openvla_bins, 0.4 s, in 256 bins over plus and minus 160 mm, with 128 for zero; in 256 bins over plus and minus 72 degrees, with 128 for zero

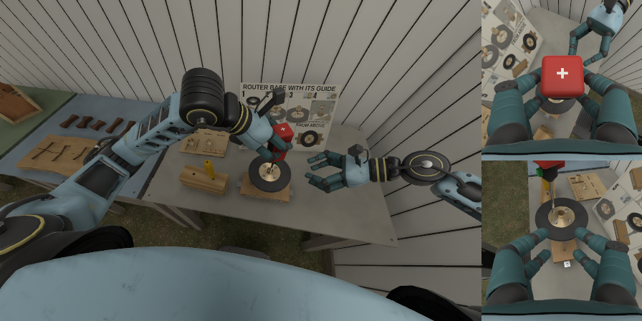R 216 33 482, -77 7 64, 35 -79 51, 35, tips 18 -26 130, 19 26 131, -19 25 131, -19 -25 131. L 93 -46 402, 69 21 69, 29 80 -53, 35, tips 19 25 130, 19 -25 131, -19 -25 130, -19 26 131. Base. Head 10 57. Camera 652, 0 -54 -84

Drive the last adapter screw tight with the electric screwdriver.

128 128 128 128 128 128 79 128 128 128 128 128 128 128 128 128 128 128 128 138 130 128 128 129 129 44 128 128 128 128 128 128 128 128 128 128 128 128 128 128 128 128 128
